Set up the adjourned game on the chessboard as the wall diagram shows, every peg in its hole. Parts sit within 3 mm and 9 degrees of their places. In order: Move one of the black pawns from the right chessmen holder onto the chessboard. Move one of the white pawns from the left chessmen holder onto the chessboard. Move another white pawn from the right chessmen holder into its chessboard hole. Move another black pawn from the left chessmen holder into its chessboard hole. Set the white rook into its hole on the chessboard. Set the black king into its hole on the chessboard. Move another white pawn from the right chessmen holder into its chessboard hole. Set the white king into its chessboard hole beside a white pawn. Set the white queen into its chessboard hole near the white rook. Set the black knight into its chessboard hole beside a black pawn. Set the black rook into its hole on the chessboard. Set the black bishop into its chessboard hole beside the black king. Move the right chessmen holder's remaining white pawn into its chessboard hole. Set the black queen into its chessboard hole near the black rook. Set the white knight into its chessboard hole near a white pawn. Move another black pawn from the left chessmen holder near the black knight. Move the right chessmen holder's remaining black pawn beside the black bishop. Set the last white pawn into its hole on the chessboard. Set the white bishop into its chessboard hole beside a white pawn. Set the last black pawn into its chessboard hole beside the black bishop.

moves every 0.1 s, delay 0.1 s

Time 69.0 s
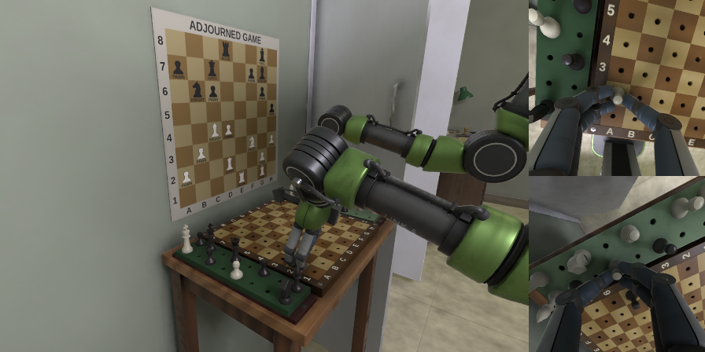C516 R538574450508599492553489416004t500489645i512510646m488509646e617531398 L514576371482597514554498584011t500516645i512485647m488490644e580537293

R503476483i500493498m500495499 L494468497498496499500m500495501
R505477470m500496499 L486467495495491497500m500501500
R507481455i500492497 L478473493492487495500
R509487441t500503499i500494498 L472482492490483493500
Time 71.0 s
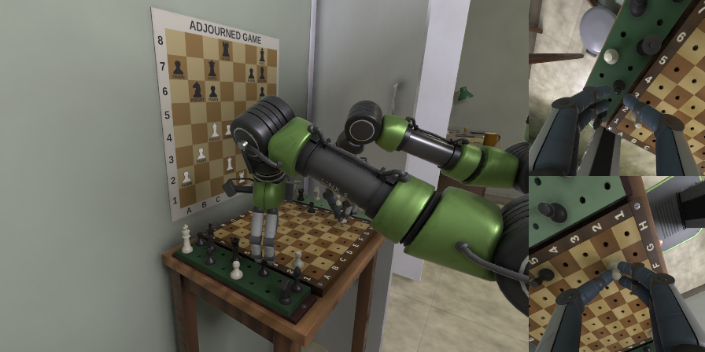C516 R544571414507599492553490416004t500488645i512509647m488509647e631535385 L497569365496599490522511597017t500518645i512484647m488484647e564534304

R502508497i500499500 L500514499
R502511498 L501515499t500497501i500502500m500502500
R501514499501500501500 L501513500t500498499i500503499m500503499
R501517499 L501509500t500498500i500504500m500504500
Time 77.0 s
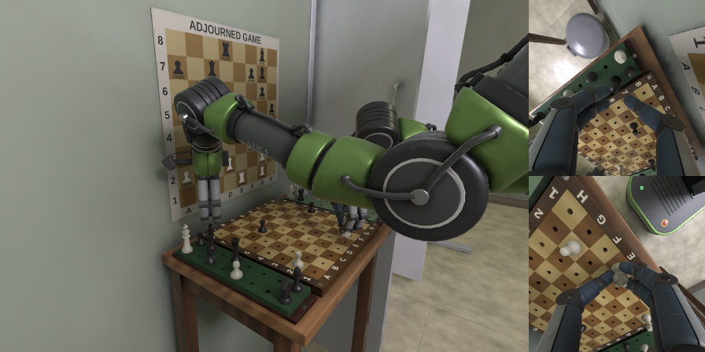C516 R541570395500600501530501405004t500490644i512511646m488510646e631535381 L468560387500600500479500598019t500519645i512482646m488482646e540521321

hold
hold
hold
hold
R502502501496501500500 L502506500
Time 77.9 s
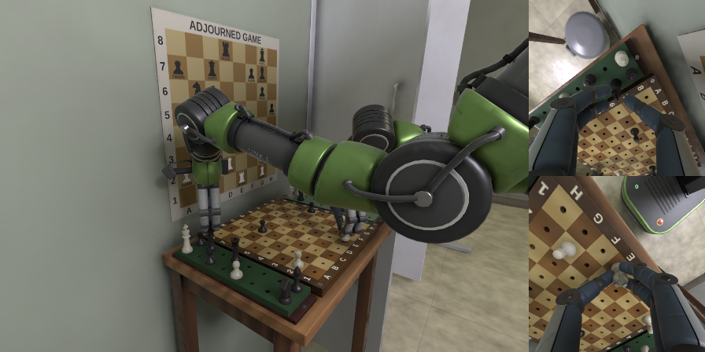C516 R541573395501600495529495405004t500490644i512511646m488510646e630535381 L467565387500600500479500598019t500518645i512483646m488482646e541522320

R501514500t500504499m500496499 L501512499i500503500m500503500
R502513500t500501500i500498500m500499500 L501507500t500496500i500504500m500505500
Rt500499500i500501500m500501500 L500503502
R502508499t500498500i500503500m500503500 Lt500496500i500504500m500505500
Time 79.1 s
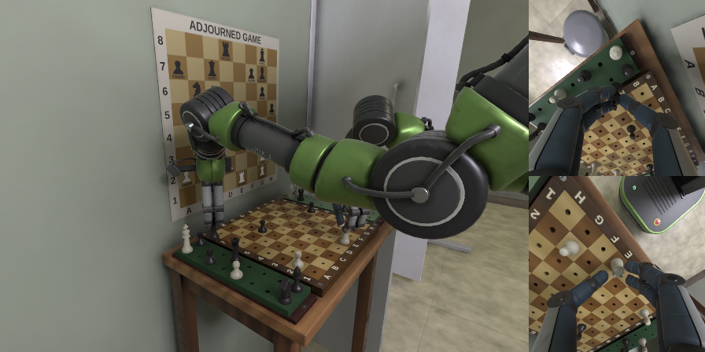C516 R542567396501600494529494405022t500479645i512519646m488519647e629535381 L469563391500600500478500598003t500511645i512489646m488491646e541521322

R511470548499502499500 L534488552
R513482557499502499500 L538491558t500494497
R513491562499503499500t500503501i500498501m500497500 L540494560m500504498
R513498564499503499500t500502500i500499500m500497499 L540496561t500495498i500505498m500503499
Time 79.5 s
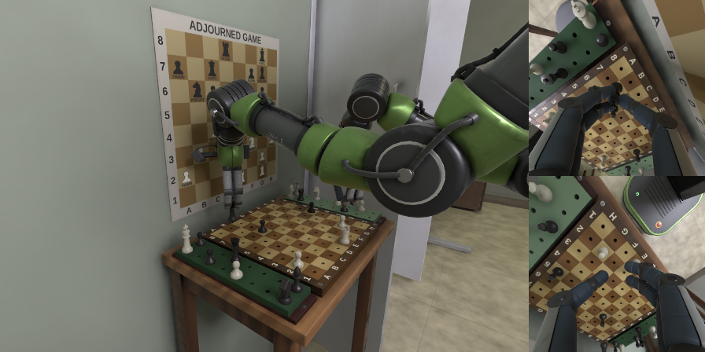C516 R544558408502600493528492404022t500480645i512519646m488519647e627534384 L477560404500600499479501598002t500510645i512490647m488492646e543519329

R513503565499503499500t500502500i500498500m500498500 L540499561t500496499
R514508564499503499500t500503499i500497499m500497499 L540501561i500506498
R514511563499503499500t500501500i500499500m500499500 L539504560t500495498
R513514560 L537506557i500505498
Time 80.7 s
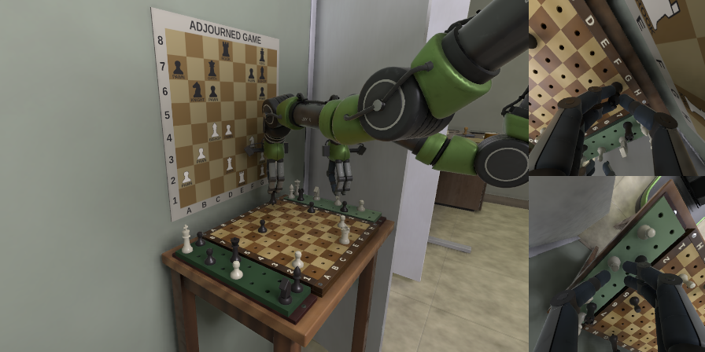C516 R551568452504599489521489403017t500483645i512517646m488517646e623533396 L503566448500600499478501598003t500510645i512490646m488492646e548502355

Lt500496499
Li500505498
hold
Lm500502499
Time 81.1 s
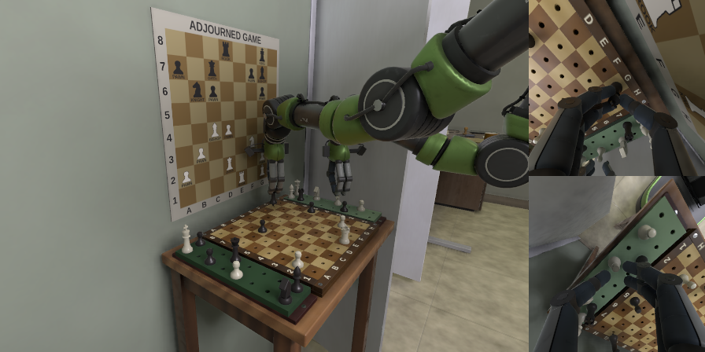C516 R551568452504599490521489403017t500483645i512517646m488517646e623533396 L503566448500600500479500598003t500511645i512490646m488492646e548503355

Lt500497499i500504499
Lm500501500
L500498498t500498499i500503499
hold
Lm500501500
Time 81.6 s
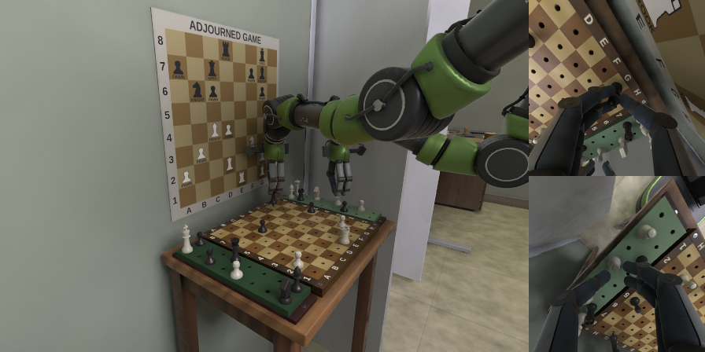C516 R551568452504599490521489403017t500483645i512517646m488517646e623533396 L503566448500600500479500598003t500511645i512489647m488491646e548503355

L500499498t500499500i500503499
hold
hold
R500505499500501500500 L501501500498500500500i500502499m500499500
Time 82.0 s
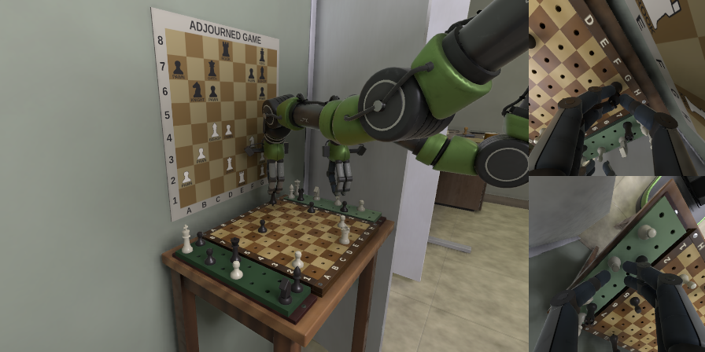C516 R551568452504599490521489403017t500483645i512517646m488517646e623533396 L503566448500600500479500598004t500511645i512489647m488491647e548503354

R499510499 L501504501496500500500t500499499
R499515499 L502507502
R499516499t500502500i500498500m500498500 L501510500497500500500
R500513499t500503499 L501512499t500498499i500503499m500501499
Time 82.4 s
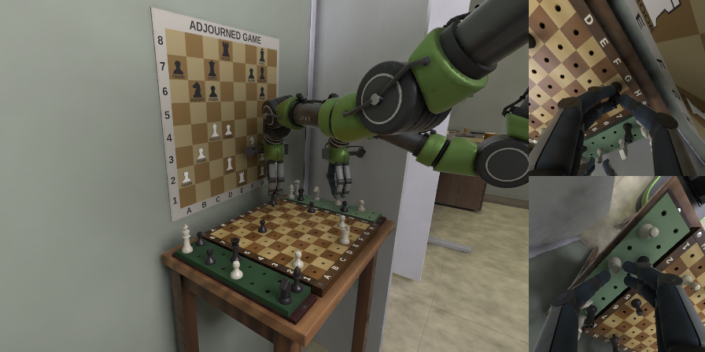C516 R550571452504599490521489403017t500483645i512517646m488517646e623533396 L503567448500600497479503598004t500512645i512489647m488491647e547500357

R500509499t500503500i500497500m500497500 L501513498i500502499
Rt500504500i500495500m500496500 L501512498t500499500i500501500m500500501
R500502500m500496500 L501510498t500501500i500499500m500499500
Rt500501500i500499500m500499500 L501507497t500503501i500497501m500497501
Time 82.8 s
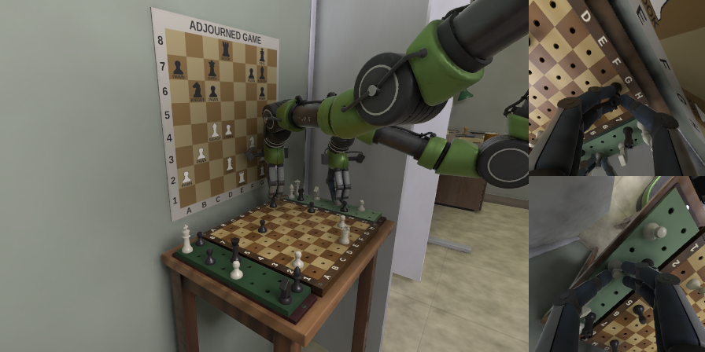C516 R550574452504599490521489403011t500486645i512514646m488514646e624533395 L503569448500600496479504598004t500511645i512490646m488491646e546497358

R499499501t500504499i500497499m500496499 L501504495t500504500i500496500m500496500
R499494501t500501500i500499500m500499500 L501498495t500505500i500495501m500495501
R499488500t500504499i500497499m500497499 L501491495t500504500i500493501m500492501
R498482496t500506497i500495498m500496498 L499477496t500503500m500493501
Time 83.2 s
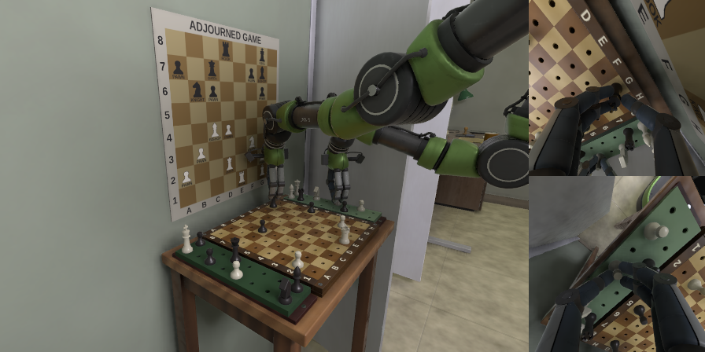C516 R550574452504599490521489403005t500489645i512511646m488511646e623533395 L503570448500600495479505598011t500515645i512486646m488488646e547498358

R495479491t500507497i500494498m500495498 L497467493i500498500m500496500
R487479481i500494498 L488463483m500499500
R479481473i500493498 L478463471501499500500
R473484466t500504499 L468469459
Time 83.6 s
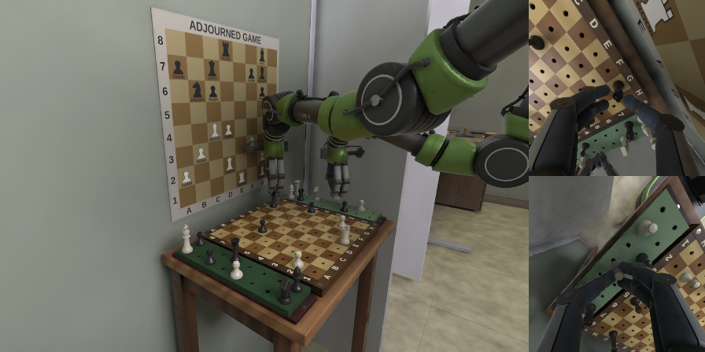C516 R549569451504599490520489403000t500492644i512510646m488507644e622532396 L502563446500600496479504598019t500518645i512482647m488482646e547501355

R470488462 L461476450501498500500
R469492460 L457483446501498500500
R468494460t500503499i500494498m500500501 L456488444501498500500
R468496460t500502499i500495498m500501501 L455492443501497500500
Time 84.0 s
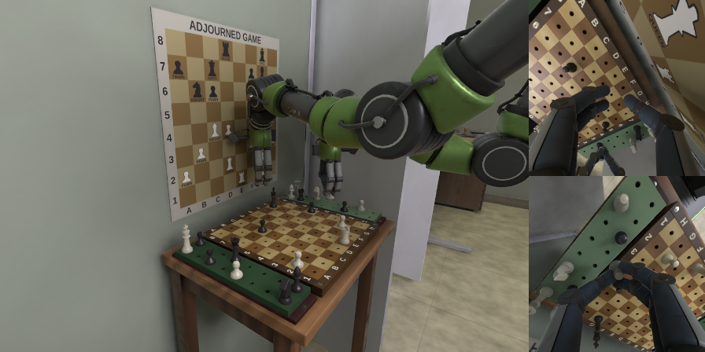C516 R542565442504599490521489403000t500492644i512510646m488506644e618531394 L493555435500600497477503597019t500518645i512482647m488482646e544508346

R468497461t500501500i500496499m500502501 L455496443
R469500460t500499500i500497499m500502501 L455499443501497500500
R468501460m500503501 L455502443
R468502460t500499500i500498499 L455504443501498500500
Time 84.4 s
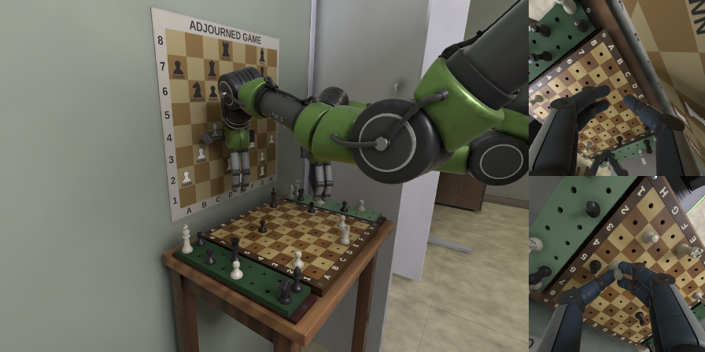C516 R531564428504599490521489403001t500491645i512510647m488507645e612530392 L478553416500600498474502597019t500518645i512482647m488482646e540513337

R469504460 L456506444501498500500
R469506461t500502500i500498499 L458509447501498500500
R470508462t500503499i500497499m500499500 L461511451501498500500
R473510466t500504499i500496499 L467513459
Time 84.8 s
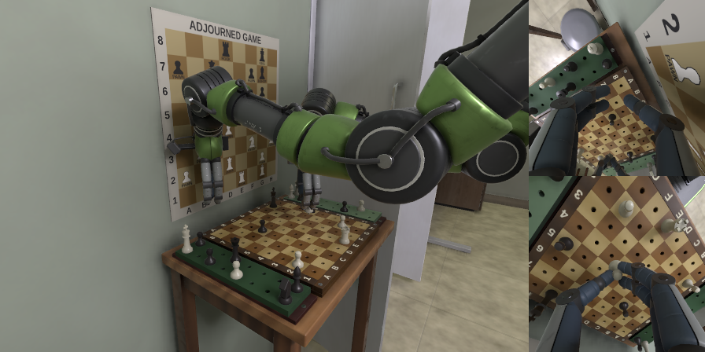C516 R521566415504599490520489403003t500489645i512510646m488509646e606527389 L465555398500600500472500596019t500518645i512482647m488482646e536515328

R478512472 L474514467500498500500
R485513480t500502500i500497499 L483513478
R492511488t500501500 L490511487500499501500
R497507494t500499500i500498499m500501500
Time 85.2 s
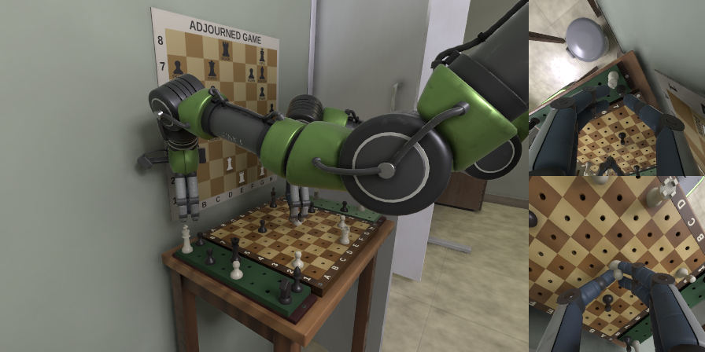C516 R514569406504599490521489403001t500490645i512510647m488508646e601525386 L456559387501600500471500596019t500518645i512482647m488482646e533516323

L499503497
hold
R501500500i500499500m500501501
Rt500501500
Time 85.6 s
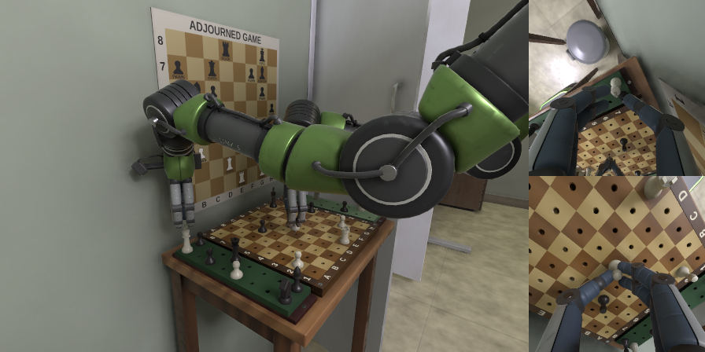C516 R513571404504599490521489403003t500489645i512509646m488509646e600525385 L454561385500600500470500595019t500518645i512482647m488482646e533516322

Rt500502499
Ri500498499
Rt500501500 L502499500
hold
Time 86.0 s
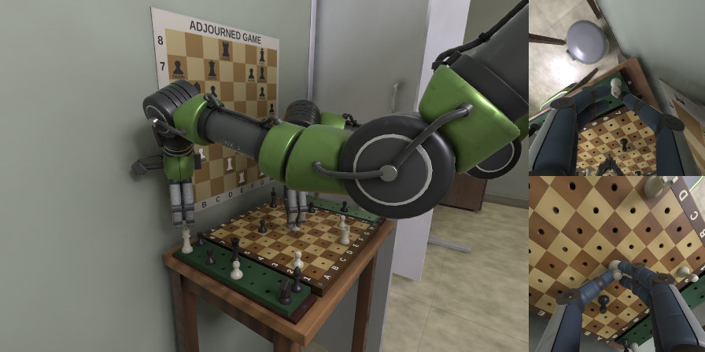C516 R513571404504599490521489403003t500489645i512510647m488510647e600525385 L454561385500600500470500595019t500518645i512482647m488482646e533516322

R502499501i500499500
hold
hold
hold
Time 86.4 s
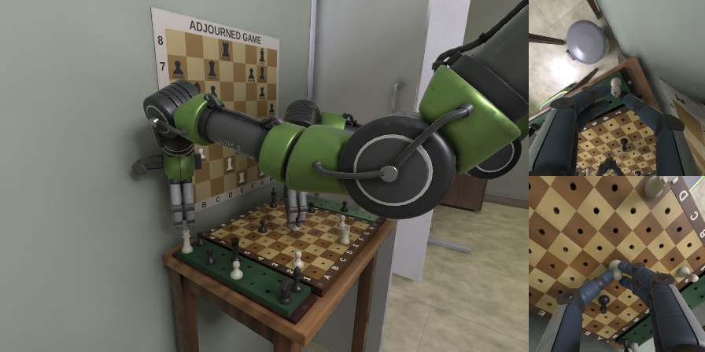C516 R513571405504599490521489403004t500489645i512510647m488510647e600525385 L454561385500600500470500595019t500518645i512482647m488482646e533516322

hold
R502502498501499500500 L502506500
R502505497502499501500 L502513501
R502509497 L503520501
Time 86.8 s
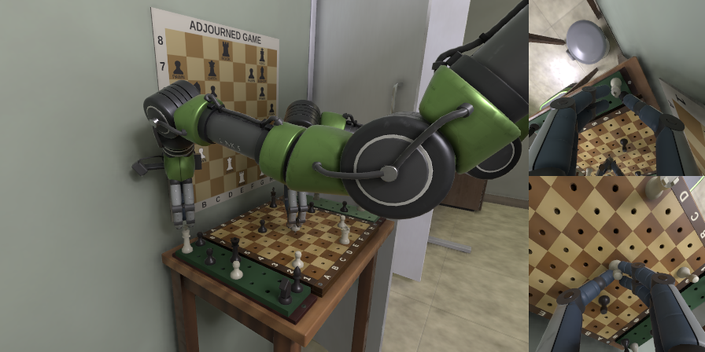C516 R513571405504599490521489403003t500489645i512510647m488510647e600525385 L454562385500600500470500595019t500518645i512482647m488482646e533516322

R502511498 L502521501500500500500
R501514500501500500500 L502517500t500497499i500503499m500502499
R501516500t500499500i500499500 L501512500t500498500i500503500m500503500
R501514500t500499500i500499500 L501506501t500496500i500505500m500504500
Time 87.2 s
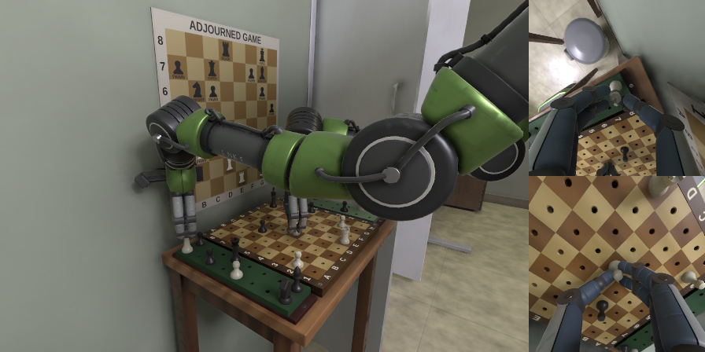C516 R513575404504600492521491403004t500489645i512510647m488510647e601525385 L455568385500600500470500595017t500517645i512483646m488483646e533516322

R501511500i500499500m500501500 L500503502t500497501m500504501
R502506499t500498500i500500499m500503500 Lt500496500i500505500m500504500
R502501498t500496501i500502499m500504500 L500499502t500501500i500501500m500501500
R502496498t500494501i500503500m500505500 L500494501t500497499i500503499m500503499
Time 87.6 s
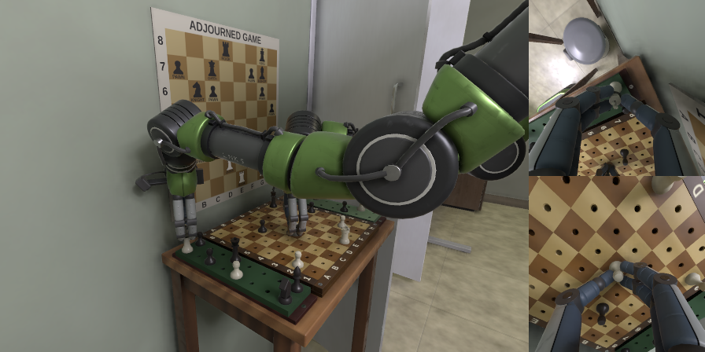C516 R513576404503600492521492403005t500489644i512513647m488511647e601525385 L455569386500600500470500595009t500514645i512487647m488487647e533516322

R502490498t500492502i500505500m500505500 L501488500t500494498i500505498m500505498
R502480500t500492501 L504481500t500495499i500503499m500503499
R502470503t500496501i500502500 L510476501500501500500
R504464512501499501500t500499500 L521473503500503500500t500497499i500503499m500503499
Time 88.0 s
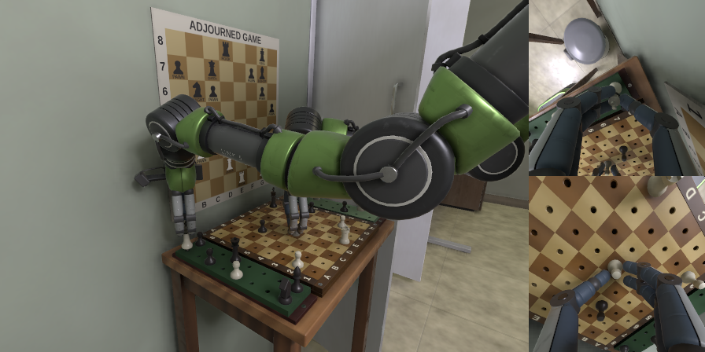C516 R513573404504600492521491403019t500481646i512517647m488516647e601525385 L455566386500600500470500595005t500511645i512489646m488489646e533516322

R505464523501498501500t500502500i500499500 L534474507500504500500i500504499
R507469533501497501500 L548477510500506500500t500496499i500505499m500504499
R508475540501497500500 L559481512500507500500
R509480544501497500500 L567486513500508500500t500495498
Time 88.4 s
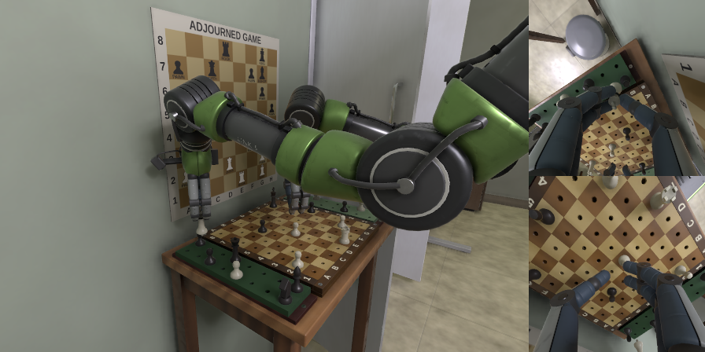C516 R514564409503600493523492403018t500482646i512517647m488517647e601525386 L462559388500600500474500596004t500511645i512490646m488489646e537519322

R509484547502497501500 L570490513499509500500i500505498m500505499
R509488547502497501500 L572493514499509499500t500494497m500505498
R509490548502497501500t500497500i500502500m500502500 L572496514500509499500t500494498i500506498m500506498
R509493548502496501500 L572499514500509499500
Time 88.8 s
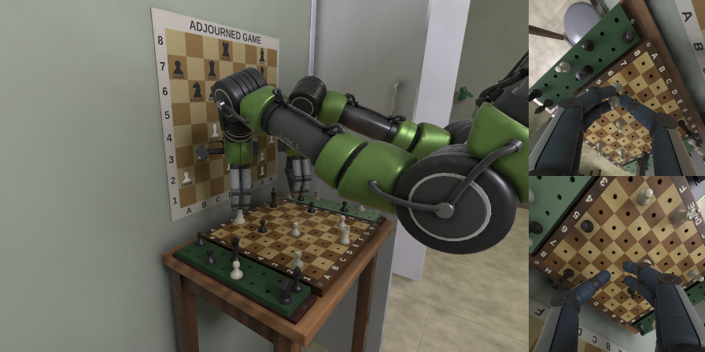C516 R516558425503600494526494404017t500482646i512517647m488517647e601524391 L485555393500600500483500599003t500510644i512490646m488490646e548525321

R509494549502496501500t500498500i500502500m500502500 L572501514500509499500
R509496549502496501500 L571502514500509500500
R509497549502497501500 L571503514500509500500
R509498549502497501500 L571505514500509500500t500495498i500505498m500505498
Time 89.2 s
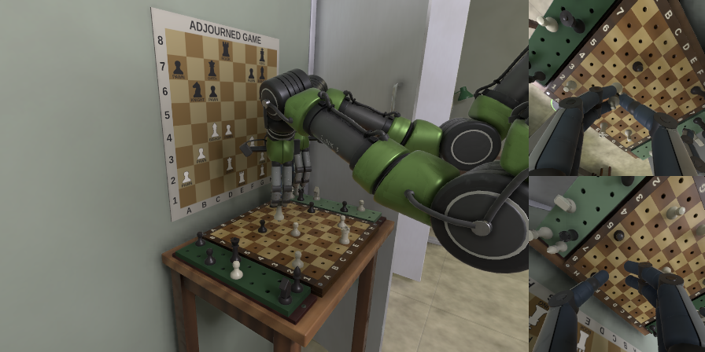C516 R518557438502600496530495405021t500480646i512518647m488519647e601524396 L504555398500600500492500600003t500510645i512491646m488490646e559529319

R509500549502497501500 L572507513500509499500t500496498i500504498m500504498
R509502549502496501500 L571509513500509499500
R509503548502496501500 L570510513500509499500t500496499m500504499
R509505548502496501500 L567512512500509500500t500495498i500505498m500505498
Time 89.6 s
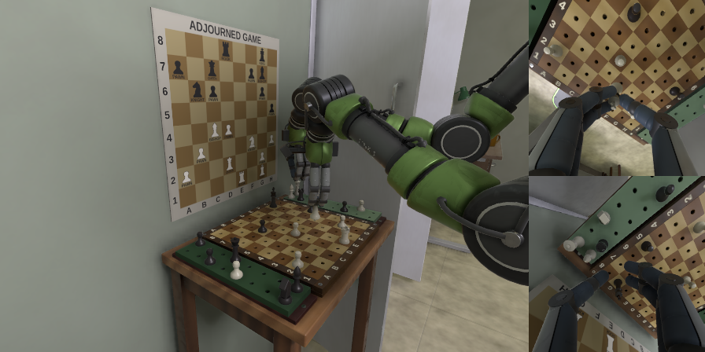C516 R520557455501600497534497406022t500480646i512519647m488519647e601522402 L528558404500600500502500600003t500510644i512491646m488490646e567532316

R509507546502497501500 L562513511500508500500t500494498
R509510542502497501500 L553514509500507500500
R507511535 L542514508501505499500
R505511524 L529513505
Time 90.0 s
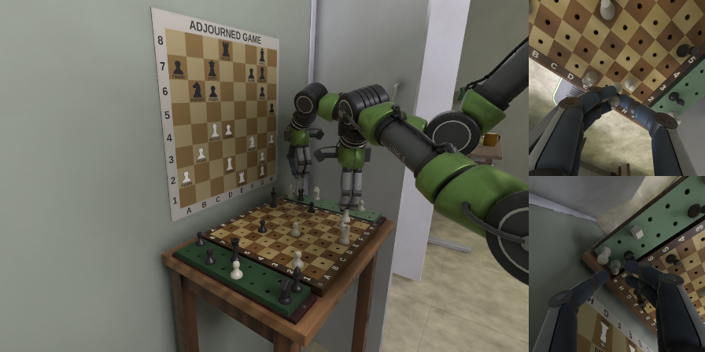C516 R522559469501600499537499407022t500480646i512519647m488519647e601521408 L547562408499600499511501599003t500510645i512491646m488490646e573533314

R503510514 L518511503500502499500
L509507501
R501503502 L504503500500501500500
L502501499
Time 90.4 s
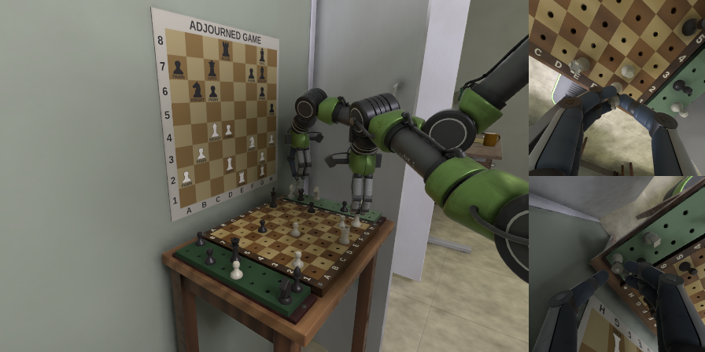C516 R523562474500600500538499407022t500480646i512519647m488519647e601520411 L552565409500600500513500599003t500510645i512491646m488490646e575534313

hold
Lt500495498
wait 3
R500499498
hold
hold
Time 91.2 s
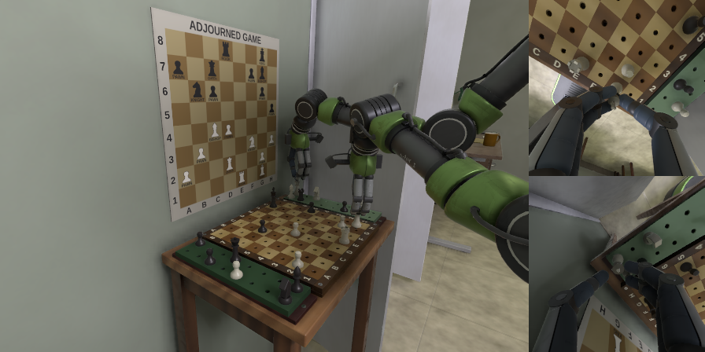C516 R523563475500600500538500407022t500480646i512519647m488519647e601520411 L553566409500600500514500599003t500510645i512491646m488490646e576534313

R500505498 L501501500498500501500
R500510498501499501500 L501504502496500501500
R500515498 L501508502495500501500
R500516498t500501500i500499500m500499500 L500511501
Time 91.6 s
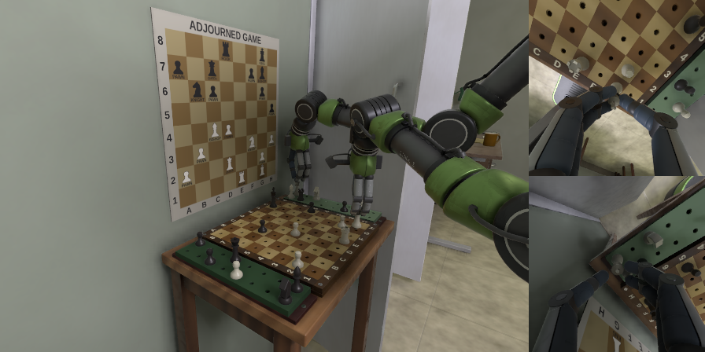C516 R523564474500600500538500408022t500480646i512519647m488519647e601520411 L553566409500600498514502599003t500510645i512491646m488490646e575534313

R500513499500500500500t500505499i500496499m500496499 L500513500
R500509499t500504500i500496500m500496500 L500513499t500496499i500504499m500503499
R500505500t500505500i500495500m500495500 L501512499t500499500i500501500m500501500
R500502501t500504500i500495500m500496500 Lt500501500i500499500m500499500
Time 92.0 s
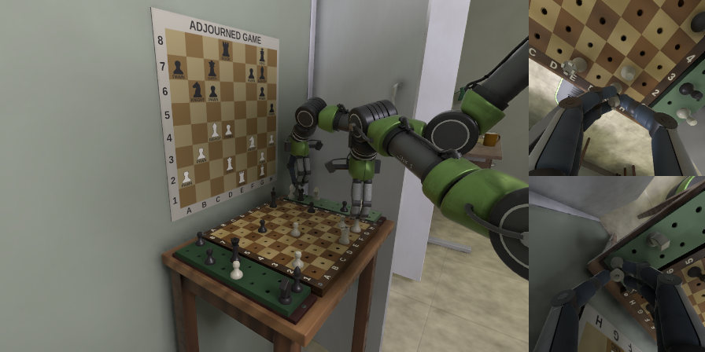C516 R523568474500600500538500408015t500484645i512516647m488516647e602520410 L553569410499600495514505599002t500510645i512491646m488490646e575533315

R500501501t500505500i500495500m500495500 L500507498t500502500i500497500m500498500
R500499501t500503499i500498499m500498499 L500504497t500504500i500496501m500496501
R500494501t500505498i500496499m500496499 L500499497t500505500i500494501m500495501
R500488500t500504498m500498499 L500493496t500507501i500491502m500492502
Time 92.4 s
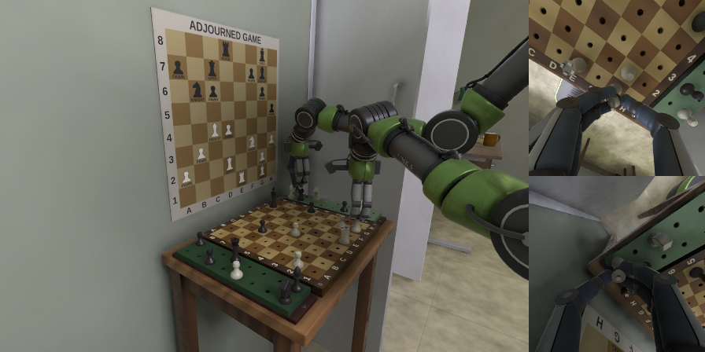C516 R523569474500600500538500408007t500488645i512512647m488511646e601520411 L553570410499600495514505599006t500513645i512490645m488489645e575533315

R500480499t500502499 L499482496501499500500t500504501i500490502m500492502
R500475496m500499500 L497471494i500495501m500495501
R501470487 L489465485502496498500t500501500i500499500m500499500
R502468475t500502500 L480466474503494496500
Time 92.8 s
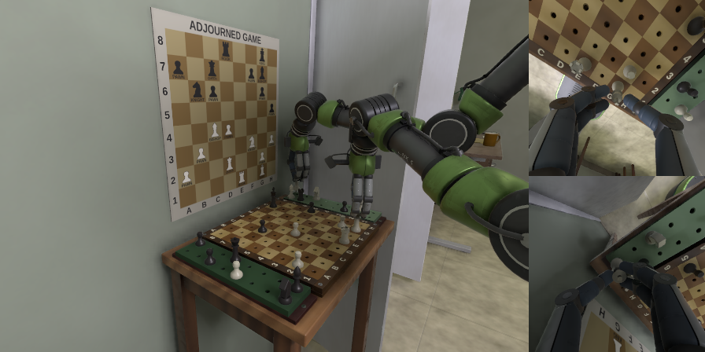C516 R522564474500600500538500408005t500489645i512512647m488510646e601520411 L552565409499600496513504599019t500518646i512481647m488481647e575533315

R503471460i500496498 L470472462504491494500
R503476446t500503499i500495498 L464479455505490492500
R503484437t500504499m500498500 L461486451505489492500
R504490432t500505498i500494498m500498499 L460492449506488492500
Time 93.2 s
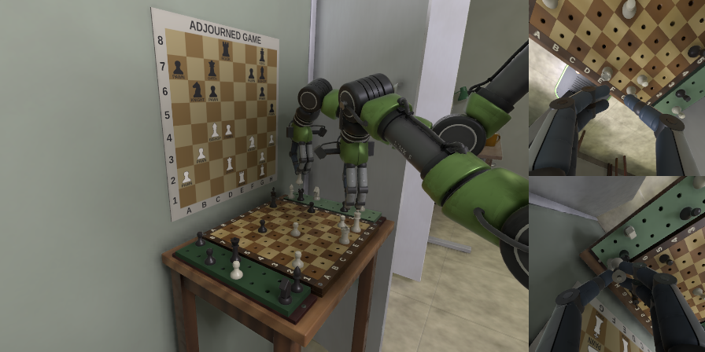C516 R523555463499600500538501408005t500489645i512512647m488509646e603522406 L544556398506600501504499600020t500519645i512482646m488482647e574534309

R505496431t500505498m500497499 L459497448506488492500
R505499431t500506497i500493497 L458500449506488492500
R505502431i500492497m500498499 L459502449505488492500t500497499i500502499m500503499
R504504431t500506498i500491497m500497499 L459504449505488492500t500499500i500502500m500502500
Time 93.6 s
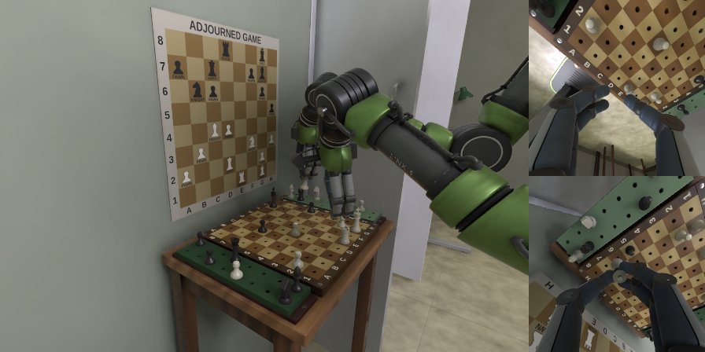C516 R525554442499600501538501408002t500490644i512512647m488508645e607527397 L532555382514599509491493599019t500519645i512482646m488482647e576536300

R504507431t500504499i500492497m500498499 L459506449505488492500t500497499m500502499
R504509431t500503500i500493498m500499500 L459507449506488492500t500495498i500504499m500504499
R504511431t500503499 L460510450506488492500t500501500i500500501m500500501
R504513433 L461512450505488492500t500502501i500499500m500499500
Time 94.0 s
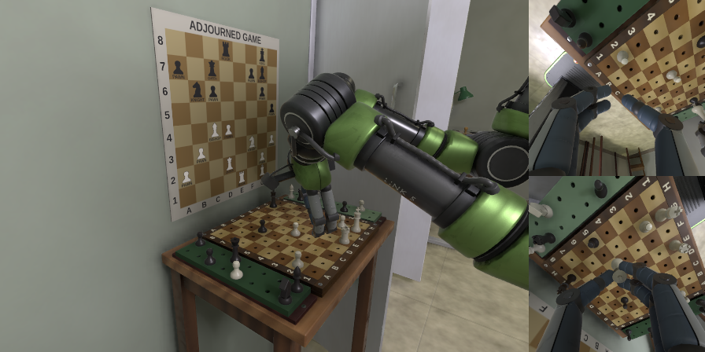C516 R527556421500600501538501408002t500490645i512511647m488507645e612530389 L519557367521596517478488597012t500514644i512485646m488485646e578536294

R505515436t500503499i500495498m500501500 L462514453505489492500m500498501
R504516442t500502499i500496498 L465515456505490493500i500499500m500499500
R504517451m500502500 L470516462504491494500
R503517461t500501500 L476516470503493496500
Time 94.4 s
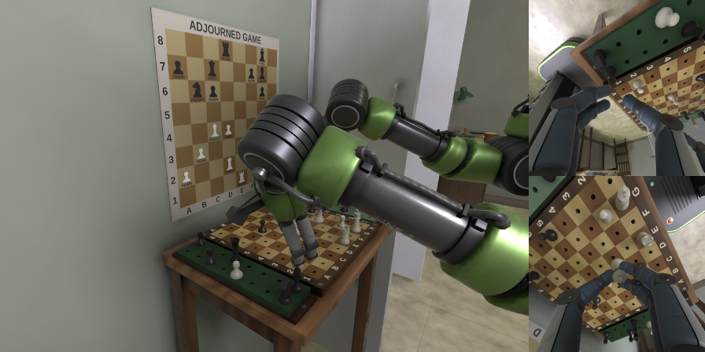C516 R528561402500600501538501408003t500489645i512512647m488507645e617532383 L508561352527593526465484592017t500517645i512483646m488484647e578536293

R503515473t500502500i500494498 L484514479502495497500
R502512484t500503499i500493498m500499500 L491511488
L496507494
R501504497
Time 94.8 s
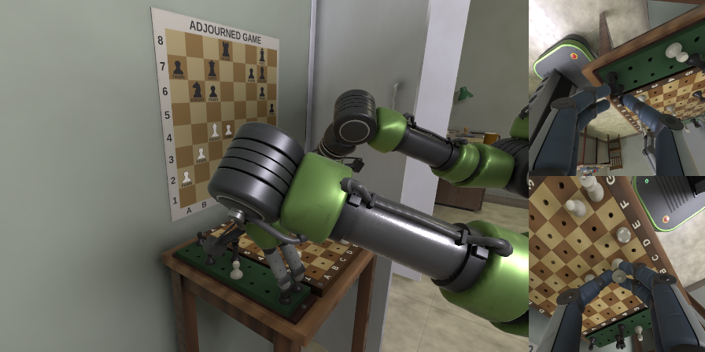C516 R529565393500600501538501408003t500489645i512511647m488508645e619533380 L503565346529591530460483590017t500517645i512483646m488484647e576536293

Ri500494498
Rt500503499i500495498
Rt500502499i500496498m500500501
hold
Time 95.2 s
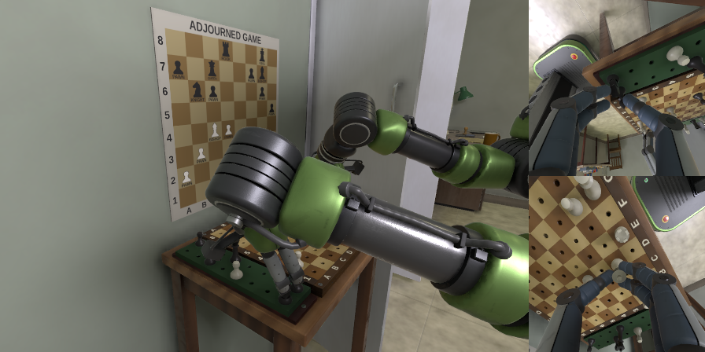C516 R529566393500600500538500408003t500489645i512511647m488508645e619533380 L503566345528591530460483590017t500517645i512483646m488484647e576536292

Rm500501500
hold
R502499501t500502500 L502500501
hold
